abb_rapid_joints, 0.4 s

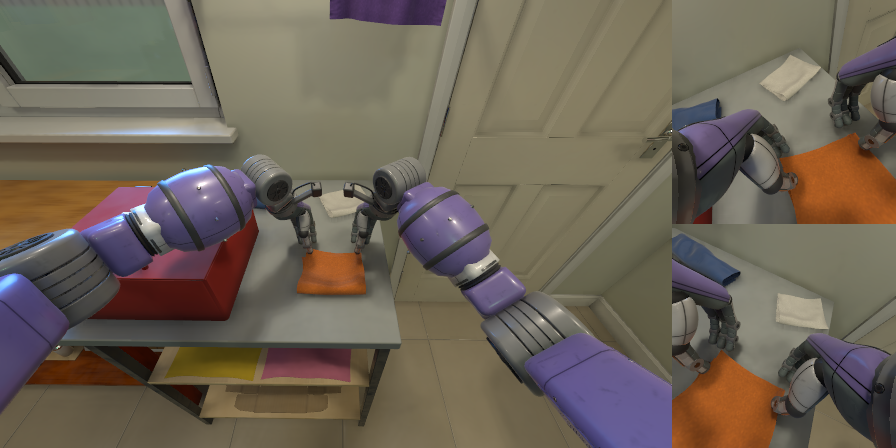R joints 71 13 -36 78 34 -87 39, 589 -51 897, -27 22 -94, 96 0 -28, 31, tips 14 24 124, 21 70 125, 4 70 125, -13 71 122. L joints 90 28 -73 79 60 -69 55, 589 63 897, -27 -22 -94, -96 0 28, 32, tips 15 -23 124, 21 -70 125, 4 -70 125, -13 -71 122. Torso joints 452. Base. Head 0 42. Camera 161 0 1345, 74 0 -67, 0 -100 0
T_ROB_R: MoveAbsJ [70.6,13.5,-36.4,78.5,33.9,-87.0,39.1], vmax, fine, tool0;
T_ROB_R: g_MoveTo 31.0;
T_ROB_R: Set_thumb [14.4,24.0,124.1];
T_ROB_R: Set_index [21.2,69.9,125.1];
T_ROB_R: Set_middle [3.9,70.1,125.1];
T_ROB_R: Set_ring [-12.7,70.6,121.7];
T_ROB_L: MoveAbsJ [90.0,28.0,-72.9,78.6,60.0,-69.0,54.6], vmax, fine, tool0;
T_ROB_L: g_MoveTo 31.9;
T_ROB_L: Set_thumb [15.3,-23.3,124.1];
T_ROB_L: Set_index [21.0,-70.0,125.3];
T_ROB_L: Set_middle [3.8,-70.3,125.2];
T_ROB_L: Set_ring [-12.7,-70.5,121.8];
Set_torso [452.5];
Set_base [0.0,0.0,0.0];
Set_head [0.0,41.9];

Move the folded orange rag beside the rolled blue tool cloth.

T_ROB_R: MoveAbsJ [68.5,17.4,-36.8,92.2,29.5,-89.0,42.3], vmax, fine, tool0;
T_ROB_R: g_MoveTo 31.2;
T_ROB_R: Set_thumb [14.6,23.7,124.2];
T_ROB_R: Set_index [21.1,69.9,125.1];
T_ROB_R: Set_middle [3.9,70.2,125.1];
T_ROB_R: Set_ring [-12.7,71.4,121.6];
T_ROB_L: MoveAbsJ [90.4,34.7,-72.9,94.2,49.8,-70.1,63.1], vmax, fine, tool0;
T_ROB_L: g_MoveTo 32.0;
T_ROB_L: Set_thumb [15.4,-23.0,124.1];
T_ROB_L: Set_index [20.9,-69.8,125.2];
T_ROB_L: Set_middle [3.8,-70.4,125.1];
T_ROB_L: Set_ring [-12.6,-70.6,121.8];
Set_head [0.0,41.8];
